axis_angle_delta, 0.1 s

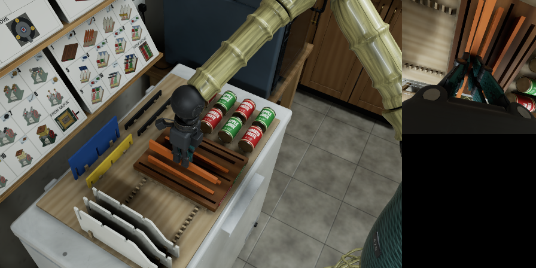R 717 -215 967, 5 1 -100, -39 -92 -3, 9. Camera 600 485 1884, 6 -66 -75, -99 -14 4

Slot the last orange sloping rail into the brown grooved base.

position: -2.0 -5.1 0.1; rotation: -0.22 -0.97 0.10 0.3; gripper: 0.0
